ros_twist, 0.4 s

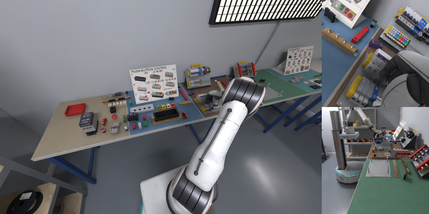R 553 -497 894, 1 2 -100, 100 -7 0, 30, tips 21 31 176, 23 101 178, 9 64 89, -14 61 80, -31 59 72. Base. Head -19 45. Camera 19 127 1587, 67 -23 -71, -32 -95 0

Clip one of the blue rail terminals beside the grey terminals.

twist: {linear: {x: -0.001, y: -0.002, z: -0.008}, angular: {x: 0.00, y: 0.00, z: 0.00}}
gripper: {position: 0.032}
thumb: {thumb_x: -0.010, thumb_y: -0.108, thumb_z: 0.032}
index: {index_x: -0.009, index_y: 0.102, index_z: 0.032}
middle: {middle_x: 0.000, middle_y: 0.000, middle_z: 0.000}
ring: {ring_x: 0.000, ring_y: 0.000, ring_z: 0.000}
little: {little_x: 0.000, little_y: 0.000, little_z: 0.000}
cmd_vel: {linear: {x: 0.000, y: 0.000}, angular: {z: 0.000}}
head: {pan: 0.00, tilt: 0.00}
